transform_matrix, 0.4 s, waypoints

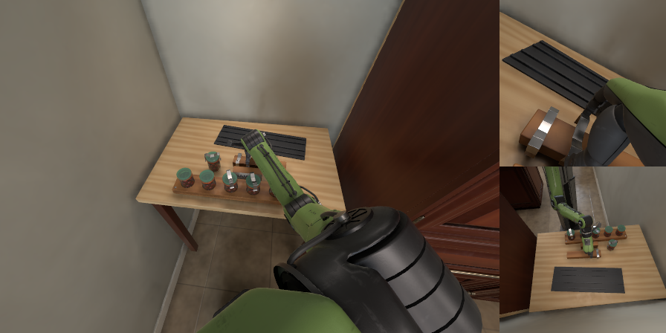R 597 -375 64, 8 8 -99, 68 -73 0, 40, tips 15 9 124, 16 84 125, 6 44 67, -10 40 59. Base. Camera 114 -44 698, 52 -36 -77, -57 -82 0
matrix: 0.727 0.681 0.084 0.597 0.676 -0.732 0.084 -0.375 0.118 -0.004 -0.993 0.064; gripper: 0.040; thumb: 0.015 0.009 0.124; index: 0.016 0.084 0.125; middle: 0.006 0.044 0.067; ring: -0.010 0.040 0.059
base: 0.000 0.000 0.000

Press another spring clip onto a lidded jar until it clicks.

matrix: 0.695 0.715 0.082 0.595 0.709 -0.699 0.089 -0.337 0.121 -0.004 -0.993 0.151; gripper: 0.025; thumb: 0.018 0.045 0.117; index: 0.019 0.047 0.117; middle: 0.006 0.044 0.064; ring: -0.010 0.041 0.057
